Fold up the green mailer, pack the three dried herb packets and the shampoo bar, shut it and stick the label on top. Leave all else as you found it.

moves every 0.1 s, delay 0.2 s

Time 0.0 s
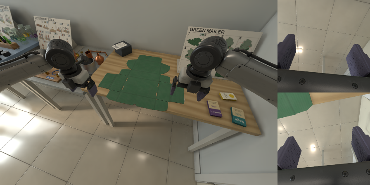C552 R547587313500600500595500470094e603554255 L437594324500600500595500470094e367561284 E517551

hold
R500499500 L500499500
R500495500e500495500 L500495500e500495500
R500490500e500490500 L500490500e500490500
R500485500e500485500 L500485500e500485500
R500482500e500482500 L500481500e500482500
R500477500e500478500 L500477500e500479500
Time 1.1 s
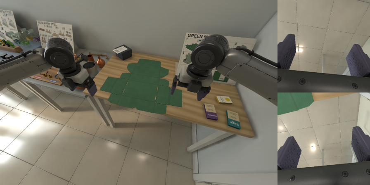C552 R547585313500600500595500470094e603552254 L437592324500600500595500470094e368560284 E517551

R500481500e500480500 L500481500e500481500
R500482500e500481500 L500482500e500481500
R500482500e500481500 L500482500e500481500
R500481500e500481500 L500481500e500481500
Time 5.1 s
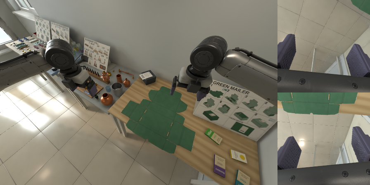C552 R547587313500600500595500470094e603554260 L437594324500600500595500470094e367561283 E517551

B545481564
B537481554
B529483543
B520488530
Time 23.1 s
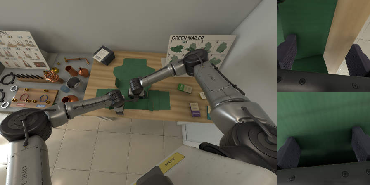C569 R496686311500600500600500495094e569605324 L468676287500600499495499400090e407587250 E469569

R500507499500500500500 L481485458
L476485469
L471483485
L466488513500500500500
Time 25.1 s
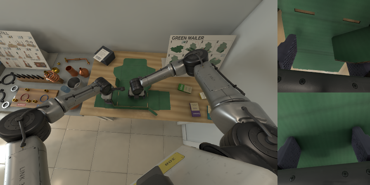C569 R496686311500600500600500495094e569605324 L452678309500600498495498400090e411591253 E469569

L516501488e502497502
L512501486e500496501
L510500487
L506500487
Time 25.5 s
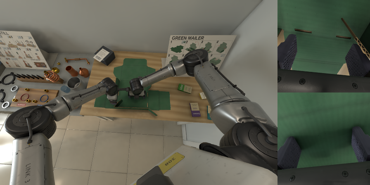C569 R496686311500600500600500495094e569605324 L459678306500600499495499400090e413590254 E469569

L503500490
L499500499
L495500508
L489500514
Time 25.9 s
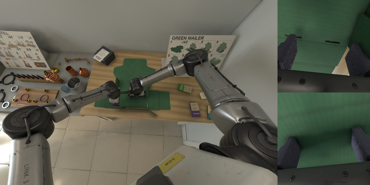C569 R496686311500600500600500495094e569605324 L462679302500600499496499400089e412590253 E469569

L483501516
L477501513
L474500509
L482500504
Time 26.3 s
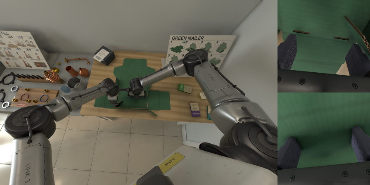C569 R496686311500600500600500495094e569605324 L458679307500600498496498400090e413591254 E469569

L493500501
hold
hold
hold
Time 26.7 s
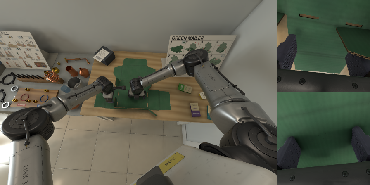C569 R496686311500600500600500495094e569605324 L451679310500600498496498400090e411591252 E469569

hold
R501488498 L498483499500500500504e495485501
R502468496 L498466499
R502448496e510473509 L502455502500497500500
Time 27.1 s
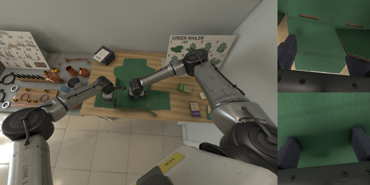C569 R496686311500600500600500495094e569605324 L451679310500600498496498400090e411591252 E469569

R505443494500499500500e511469509 L509457502500491500500
R511454488500488500500 L518471502500481500500
R517472482500477500500 L524487500499472500500
R522487478500468499500 L530497500499467500500
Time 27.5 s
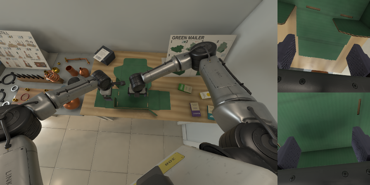C569 R497667309500600500600500496094e573595327 L452662310500600499501499400094e407579252 E469569

R524495478500464499500 L533501501500466500500e518501512
R524499477499463500500 L532503502500466500500e520502513
R524500476499463500500 L531504502500465500500e520504512
R525501476500463499500 L527510501500465500500
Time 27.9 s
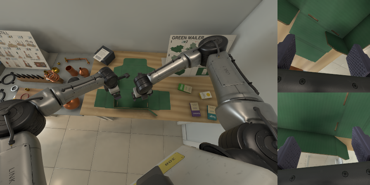C569 R507660300500600500590500544094e581589328 L465659311501600499550498414094e415579258 E469569

R524500476500463500500e510492500 L523515501500466500500
R524501476500463500500 L517522500500466500500
R524501477500463500500 L514527501500466500500
R524504478500464499500 L511531500500466500500
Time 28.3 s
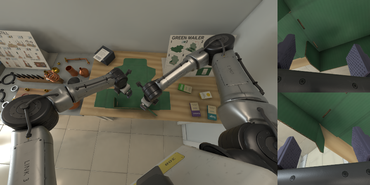C569 R517659289499600500554500584094e585587328 L476663311501600499586498449094e422584261 E469569

R522510480500467499500 L508533500501469500500e513521501
R517524486500480500500 L505536500501481500500e513521500
R512535493499493500500 L502538501500493500500
R507534500e502515496 L501530500
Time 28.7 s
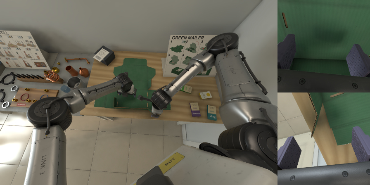C569 R526661281500600500511500599094e587587327 L480675311501600499599498489094e427591261 E469569

R504526505500500500500 L500519500
R500514505 L499509501
hold
hold
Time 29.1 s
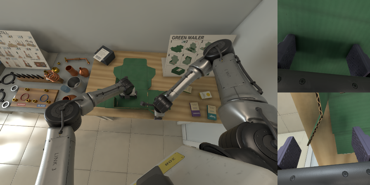C569 R529676281500600500505500600094e588594325 L481686311500600500600500496093e432599261 E469569

hold
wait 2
R501499501
hold
hold
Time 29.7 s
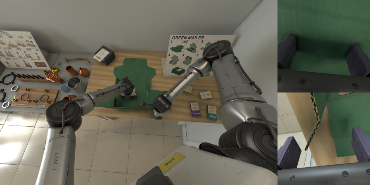C569 R529676281500600500505500600094e588594325 L481686311500600500600500496093e432599261 E469569

hold
R505503522
R508506542e524486497
R508504544e525489495
R497498483e489506501 L501500500500500500500
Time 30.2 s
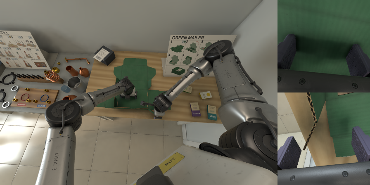C569 R531677287500600500505500600094e593591324 L481686311500600500600500496093e431599261 E469569

hold
hold
hold
hold
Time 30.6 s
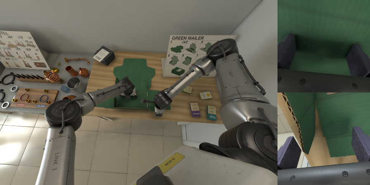C569 R530676285500600500505500600094e591592325 L481686311500600500600500496094e432598261 E469569

hold
R502502514 L499501499
R504504529 L500502500
R504503533e515492497 L501503501
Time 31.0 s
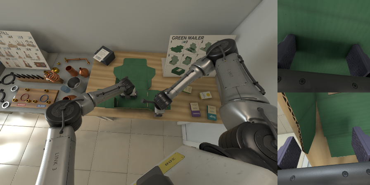C569 R530676285500600500505500600094e591592325 L481686311500600500600500496094e432599261 E469569

R502501529e515498495 L500504500
R497501526
R491501524
R483500520501500500500
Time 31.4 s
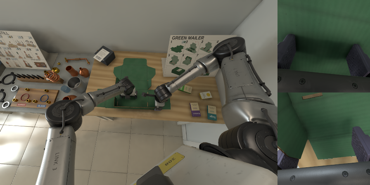C569 R532677297500600500505500600094e597589324 L481686312500600500600500496094e432599261 E469569

R479499516
R477500509
R477500501
R480500494
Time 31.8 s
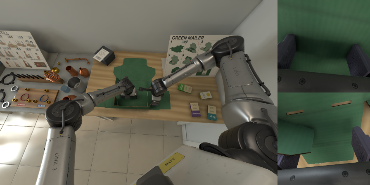C569 R526677306500600500505500600094e593588325 L481686312500600500600500496094e432599261 E469569

R483500489
R487501487
R489501488
R493500490
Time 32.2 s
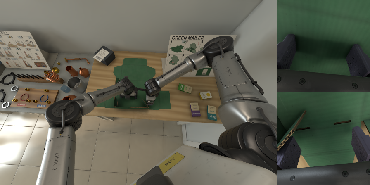C569 R517677305500600500505500600094e585590327 L481686312500600500600500496094e432599261 E469569

R495500492
R501500500
R506500508e506495500
R513500514e513491500
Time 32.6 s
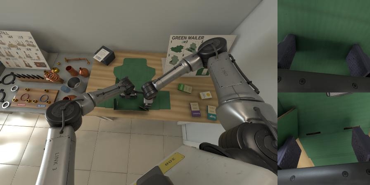C569 R514678301500600501504499600094e581592327 L481686312500600500600500496094e432599261 E469569

R517501515
R523500512
R527500508
R527500508499500500500
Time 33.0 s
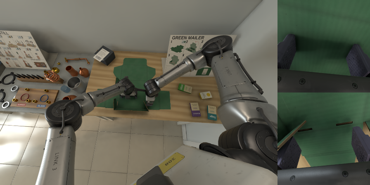C569 R518677305500600500505500600094e585589327 L481686312500600500600500496094e432599261 E469569

R522499513497500500500
R514498528495500500500
R506497544492500500500
R501497552490500500500
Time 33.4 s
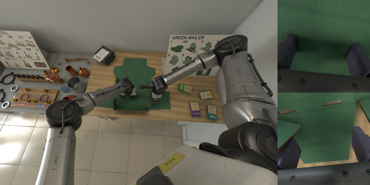C569 R530677311500600497505503600094e598586324 L481686312500600500600500496094e432599261 E469569

R498497550489500501500e489493505
R490499534
R482500517498500500500
R476501502
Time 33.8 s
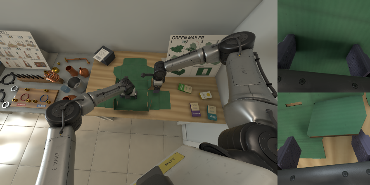C569 R531676329499599485505515599094e597583325 L481686312500600500600500496094e432599261 E469569

R476500496
R484500492
R493500489
R498496489
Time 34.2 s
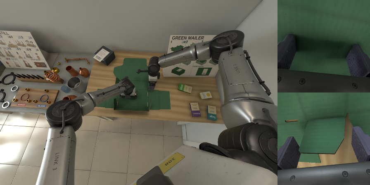C569 R522676333499598483505517598094e588584327 L481686312500600500600500496094e432599261 E469569

R499491491
R500488489
R500487486
R500485483
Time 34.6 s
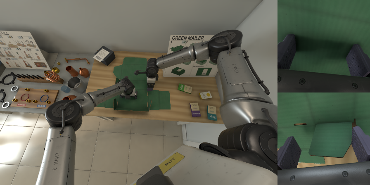C569 R520674330499599484505517599094e588584327 L481686311500600500600500496094e432599261 E469569

R500485480497500500500
R500486478496500500500
R499487478495500500500e503494500
R498490477495500500500e499494501
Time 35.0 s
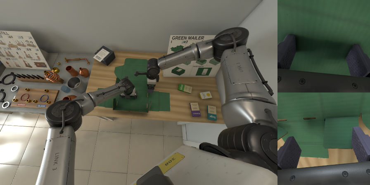C569 R519667322499598482505519598094e591581327 L481686312500600500600500496094e432599261 E469569

R498494476495500500500
R498498475498500500500
R498501475501500500500
R498504476502500500500
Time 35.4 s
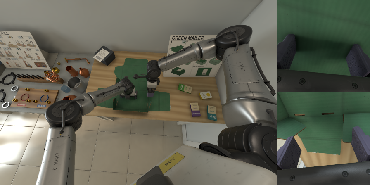C569 R519664314499597476505524597094e590579327 L481686312500600500600500496094e432599261 E469569

R498505478502500500500
R499504483
R499503488
R499502494
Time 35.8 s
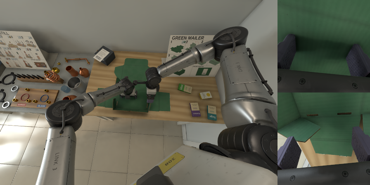C569 R517665304499598478505522597094e589581328 L481686312500600500600500496094e432599261 E469569

hold
hold
hold
hold
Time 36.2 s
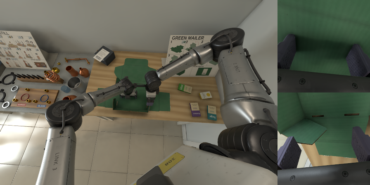C569 R517666301499598478505522598094e588582328 L481686312500600500600500496094e432599261 E469569

R501500499
R501501499
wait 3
R502493515503502500500
R504487533505503500500
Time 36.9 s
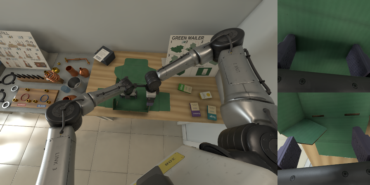C569 R517666301499598478505522598094e588582328 L481686312500600500600500496094e432599261 E469569

R506489550504503500500
R506499557e507492499
R505514553e497499501 L501501500500502500500
R504527541e492510501 L501498501500505500500
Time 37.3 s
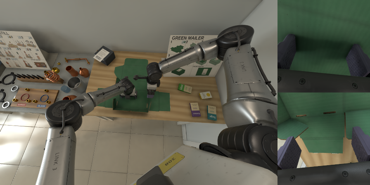C569 R519663319498599483508517598094e592578327 L481686312500600500600500496094e432599261 E469569

R503533522e489516501 L501496501
R501531507 L500496500
R500520500
R500508499
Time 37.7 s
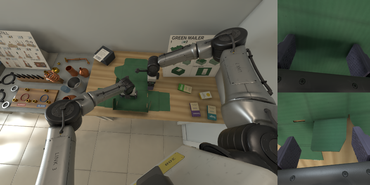C569 R521673331498598483508517598094e589581327 L482685312500600500600500491094e432598261 E469569

hold
hold
L500500500
hold
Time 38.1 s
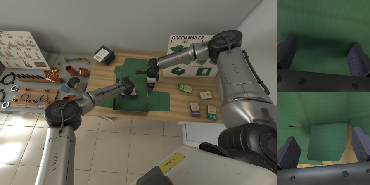C569 R520676331498599483508517598094e588584327 L481685312500600500600500491094e431598261 E469569

hold
L501500501
hold
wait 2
L500504500
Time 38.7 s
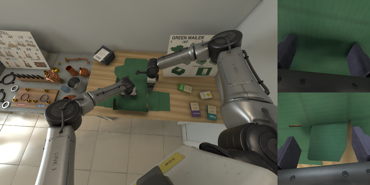C569 R520676331498599483508517598094e588584327 L482685312500600500600500491094e432598261 E469569

R500500499 L500507500
R500500497 L500507500
R499500496 L500506500
R500500495
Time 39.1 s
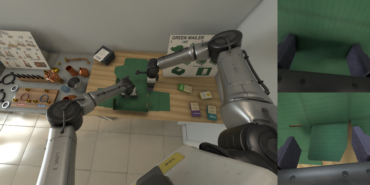C569 R520676330498599483508517598094e588584327 L482686312500600500600500491094e432599261 E469569

R500499495
R501496495
R500491493
R500487490
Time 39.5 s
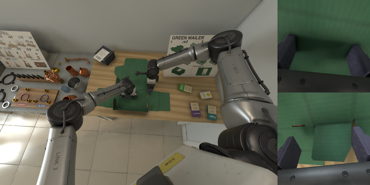C569 R520676329498599484508517598094e588584327 L482686312500600500600500491094e432599261 E469569

R499486487
R499485482498500500500
R499485479497500500500
R499486477496500500500
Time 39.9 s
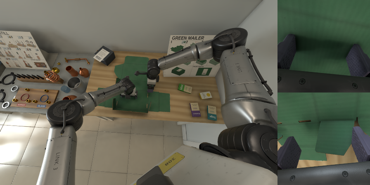C569 R520669324498599484508516598094e590581327 L482686312500600500600500491094e432599261 E469569

R498487478495500500500
R498490476494500500500
R498494475495500500500e498497501
R497498475498500500500
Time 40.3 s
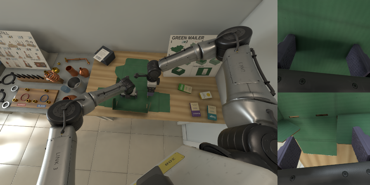C569 R519664315498597477508523597094e591580327 L482686312500600500600500491094e433599261 E469569

R496501476501500500500
R497504477502500500500
R498505478502500500500
R498504482
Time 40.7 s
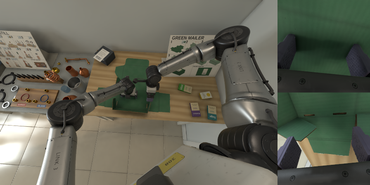C569 R517664306498597477508523597094e590580327 L482686312500600500600500491094e433599261 E469569

R499503488
R499501493
hold
hold
